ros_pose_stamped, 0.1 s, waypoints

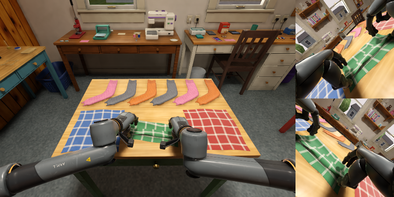R 488 -157 159, 23 -2 -97, 97 -6 23, 45, tips 17 16 123, 26 77 125, 6 77 125, -13 41 66. L 529 35 158, 21 -9 -97, -88 41 -23, 45, tips 17 -16 124, 26 -77 125, 6 -77 125, -13 -41 67. Base. Head -5 41. Camera 134 -7 688, 75 -7 -66, -9 -100 0
right_pose: {position: {x: 0.4882, y: -0.1568, z: 0.1590}, orientation: {x: 0.725, y: 0.679, z: 0.076, w: 0.086}}
right_gripper: {position: 0.0451}
right_thumb: {thumb_x: 0.0171, thumb_y: 0.0158, thumb_z: 0.1234}
right_index: {index_x: 0.0263, index_y: 0.0773, index_z: 0.1248}
right_middle: {middle_x: 0.0056, middle_y: 0.0775, middle_z: 0.1247}
right_ring: {ring_x: -0.0132, ring_y: 0.0406, ring_z: 0.0662}
left_pose: {position: {x: 0.5290, y: 0.0346, z: 0.1576}, orientation: {x: -0.533, y: 0.838, z: -0.096, w: 0.067}}
left_gripper: {position: 0.0448}
left_thumb: {thumb_x: 0.0168, thumb_y: -0.0160, thumb_z: 0.1239}
left_index: {index_x: 0.0263, index_y: -0.0773, index_z: 0.1247}
left_middle: {middle_x: 0.0056, middle_y: -0.0773, middle_z: 0.1247}
left_ring: {ring_x: -0.0131, ring_y: -0.0405, ring_z: 0.0669}
base: {forward: 0.0000, left: 0.0000, turn_left: 0.000}
head: {pan: -0.089, tilt: 0.721}

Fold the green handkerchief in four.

right_pose: {position: {x: 0.4802, y: -0.1520, z: 0.1611}, orientation: {x: 0.728, y: 0.684, z: 0.027, w: 0.032}}
right_gripper: {position: 0.0447}
right_thumb: {thumb_x: 0.0173, thumb_y: 0.0159, thumb_z: 0.1234}
right_index: {index_x: 0.0266, index_y: 0.0768, index_z: 0.1247}
right_middle: {middle_x: 0.0056, middle_y: 0.0769, middle_z: 0.1248}
right_ring: {ring_x: -0.0135, ring_y: 0.0406, ring_z: 0.0663}
left_pose: {position: {x: 0.5180, y: 0.0348, z: 0.1588}, orientation: {x: -0.530, y: 0.847, z: -0.035, w: 0.031}}
left_thumb: {thumb_x: 0.0169, thumb_y: -0.0161, thumb_z: 0.1239}
left_index: {index_x: 0.0266, index_y: -0.0763, index_z: 0.1245}
left_middle: {middle_x: 0.0056, middle_y: -0.0772, middle_z: 0.1247}
left_ring: {ring_x: -0.0135, ring_y: -0.0405, ring_z: 0.0663}
head: {pan: -0.092, tilt: 0.728}
